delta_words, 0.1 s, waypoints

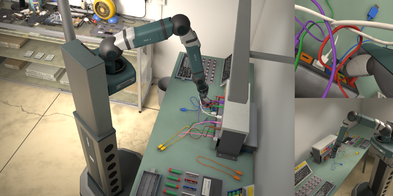R 404 1183 1170, 84 52 -19, -44 83 33, 0, tips 49 56 113, 20 57 124, 5 40 64. Base. Camera 1255, 0 69 72, 100 0 0

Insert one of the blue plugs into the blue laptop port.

R right 10 up 2 near 4 tipaway 0t483507500i500487494m501501501 B500500500
